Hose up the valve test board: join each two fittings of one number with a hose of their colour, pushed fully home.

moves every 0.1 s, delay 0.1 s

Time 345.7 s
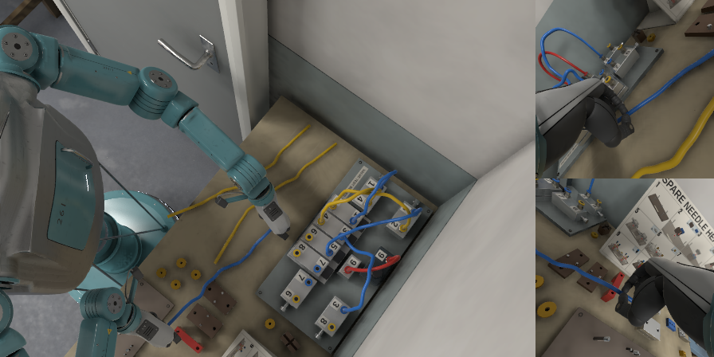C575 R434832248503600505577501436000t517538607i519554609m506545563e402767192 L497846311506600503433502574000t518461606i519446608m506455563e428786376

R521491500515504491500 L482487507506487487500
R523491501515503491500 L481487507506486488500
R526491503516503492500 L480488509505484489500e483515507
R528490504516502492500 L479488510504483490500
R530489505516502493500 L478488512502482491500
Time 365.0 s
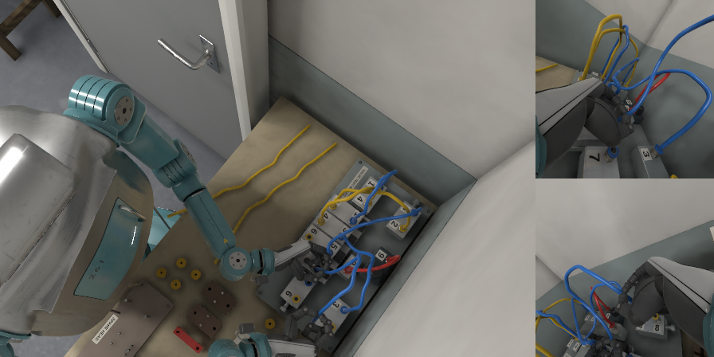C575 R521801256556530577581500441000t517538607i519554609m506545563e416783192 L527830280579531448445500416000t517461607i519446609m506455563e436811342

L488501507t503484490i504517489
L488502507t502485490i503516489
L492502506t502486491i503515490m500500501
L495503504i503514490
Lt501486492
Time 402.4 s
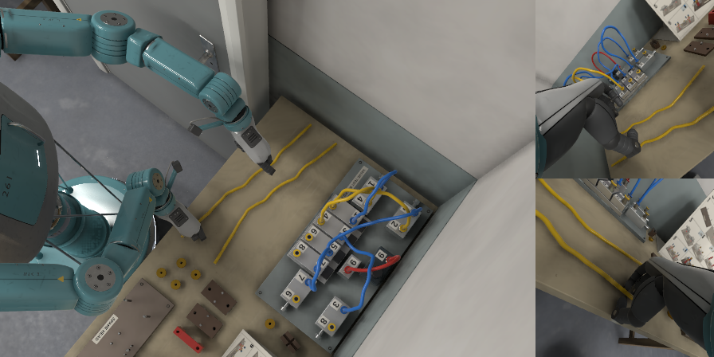C575 R443855312500600500567500426006t517530604i519559604m507544571e408774268 L485812344500600500428500569035t515488611i515419612m506457574e409768401

Rt501506499i501494499m500500497
Rt500503500i500497501m500500497
Rt501506499i501494499m500500497
Rt501507498i501493498m500500497
Rt501507498i501492498m500500497
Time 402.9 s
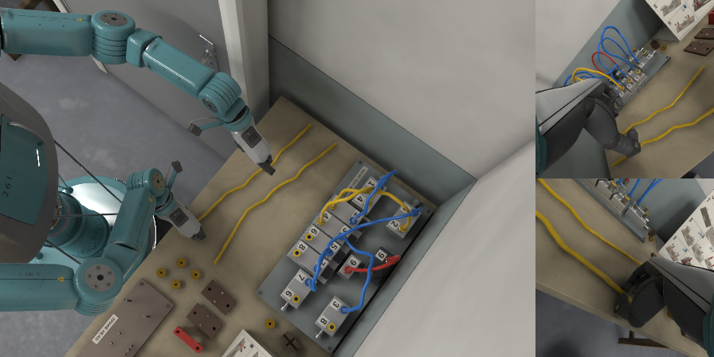C575 R443855311500600500567500426000t518536604i520554605m507544567e408774268 L485812344500600500428500569035t515488611i515419612m506457574e409768401

Rt501508497i501491497m500500497
Rm500501498
Rt501509496i501491496
Rm500501499
hold
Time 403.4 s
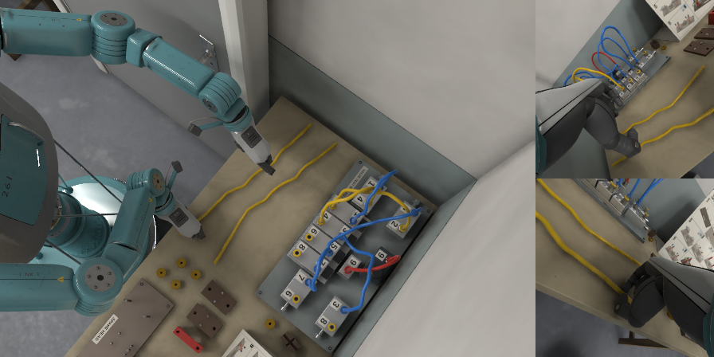C575 R443855311501600500567500426000t518536605i519553606m507545563e409774268 L485812344500600500428500569035t515488611i515419612m506457574e409768401

hold
hold
hold
hold
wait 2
R499501500t502517491i503484491m500500501
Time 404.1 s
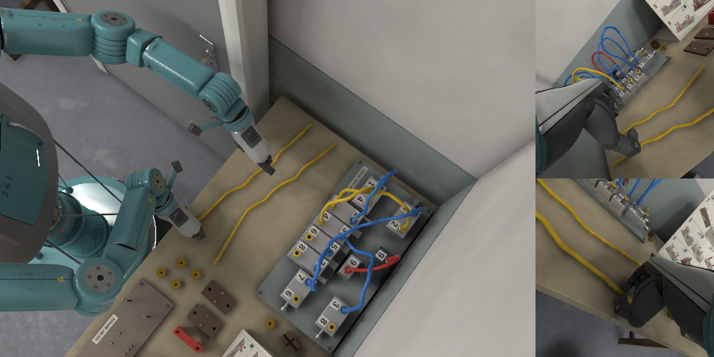C575 R443855311501600500567500426000t518536605i519553606m507545563e409774268 L485812344500600500428500569035t515488611i515419612m506457574e409768401

R499498500t504526482i506477482
R499492500t504528480i506475479
R499486499t504528479i506475478 L500502500
R496479494t505528478i507474477 L497512499
R491474487t505529477m500500499e506483480 L493525498
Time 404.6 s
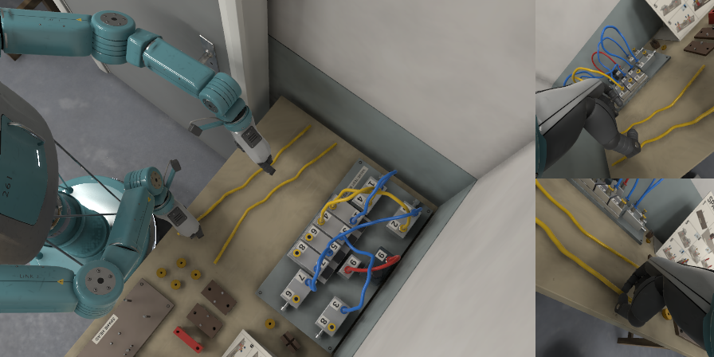C575 R442851311500600500567500426000t517537606i519553608m507545563e409772266 L485812344500600500428500569035t515488611i515419612m506457574e409768401

R484472476i507473476 L490534497
R477474467 L489537497500501500500
R471479460 L489536497
R469484457e492488455 L491533497
R468489455e488489456 L492529498
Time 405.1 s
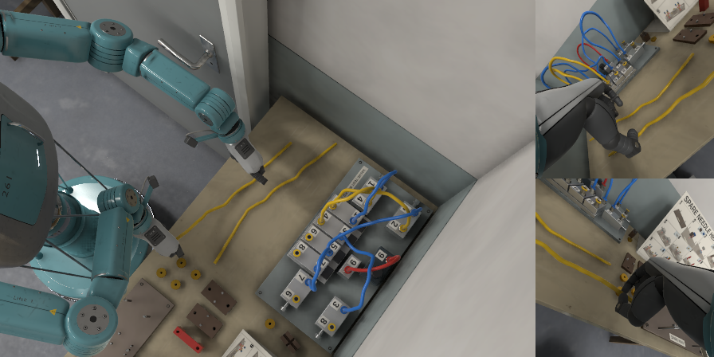C575 R431838295501600501567500426000t517538607i519553608m507545562e410765249 L480830343500600500429500570035t515488611i515419612m506457574e405776400

R468493455499500501500e484492457 L492525498
R470495457e482493460 L493522498
R473497462e481494465 L495519498
R477499468e482495471 L496515499
R482500475e485496478 L497511500
